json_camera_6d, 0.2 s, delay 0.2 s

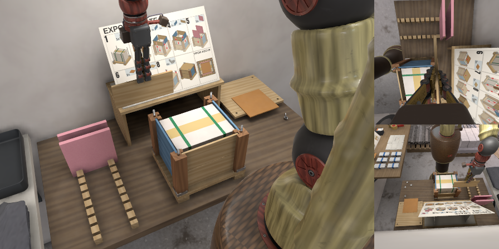R -141 -157 960, 0 72 69, -43 -62 65, 7. Base. Camera 917, -3 -74 -67
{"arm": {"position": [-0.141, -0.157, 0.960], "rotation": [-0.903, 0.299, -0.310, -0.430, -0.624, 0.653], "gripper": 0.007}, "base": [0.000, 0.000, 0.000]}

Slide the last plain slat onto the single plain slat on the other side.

{"arm": {"position": [-0.041, -0.190, 0.986], "rotation": [-0.903, 0.304, -0.303, -0.430, -0.622, 0.655], "gripper": 0.005}, "base": [0.000, 0.000, 0.000]}
